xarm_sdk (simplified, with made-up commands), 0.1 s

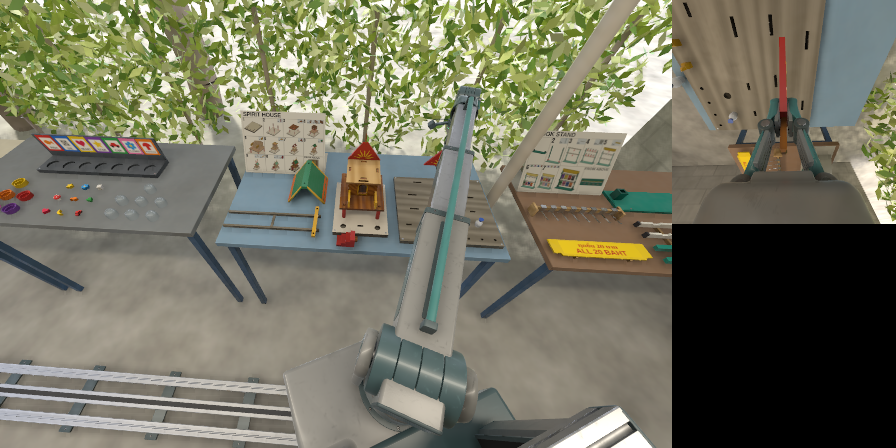R 721 -601 233, 0 -1 -100, 91 -41 0, 7. Base. Camera 25 144 909, 58 -21 -79, -34 -94 0
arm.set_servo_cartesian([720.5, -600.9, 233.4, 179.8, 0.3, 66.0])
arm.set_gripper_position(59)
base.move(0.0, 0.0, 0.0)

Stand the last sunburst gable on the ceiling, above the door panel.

arm.set_servo_cartesian([721.9, -518.6, 247.4, 180.0, 0.1, 66.0])
arm.set_gripper_position(0)
base.move(0.1, 0.2, 0.0)
